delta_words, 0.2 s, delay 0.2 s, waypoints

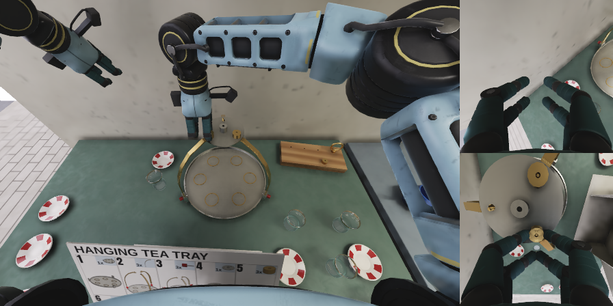R -74 334 330, 0 100 -1, 4 -1 -100, 17, tips 19 -17 130, 19 17 131, -19 6 127, -19 -6 127. L -326 225 450, 0 77 64, 71 45 -54, 21, tips 19 18 131, 19 -18 131, -19 -18 131, -19 18 131. Base. Head 0 52. Camera 634, 0 79 61, 100 0 0

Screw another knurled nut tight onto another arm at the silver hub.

R right 2 away 9 cw 33 close 15t500508497i500484494m500497498r500502499 L right 0 open 1t500500500i500499500m500499500r500500500 B500500500 E500502
